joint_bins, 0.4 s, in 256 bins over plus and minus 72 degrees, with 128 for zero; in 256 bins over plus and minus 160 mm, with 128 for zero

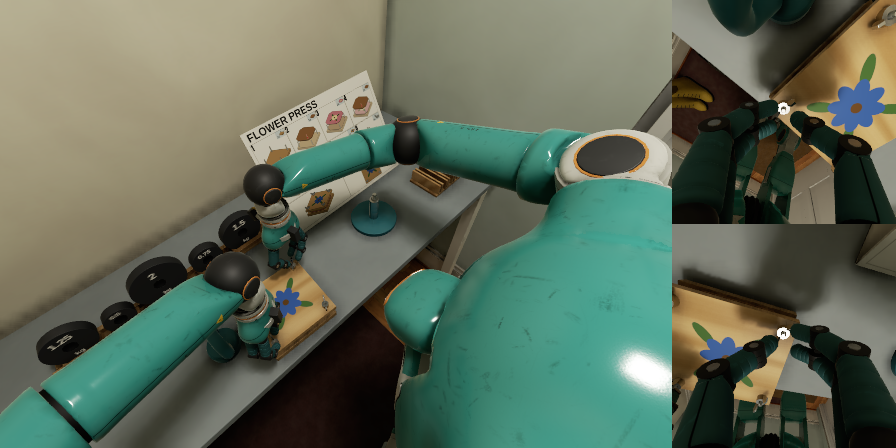R joints 77 31 -60 88 -108 97 -26, 471 -41 886, 0 0 -100, 8 -100 0, 12, tips 0 -15 145, 12 14 147, -12 14 146. L joints 94 54 -91 117 -93 72 21, 381 117 886, 0 0 -100, 47 -88 0, 12, tips 0 15 145, 12 -13 146, -12 -15 147. Torso joints 479. Base. Camera 125 185 1483, 41 -47 -78, -81 -59 -7

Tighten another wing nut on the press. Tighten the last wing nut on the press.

132 131 122 130 133 123 44 24 128 128 128 128 128 128 128 128 128 126 129 130 128 128 129 213 24 128 128 128 128 128 128 128 128 128 128 128 128 128
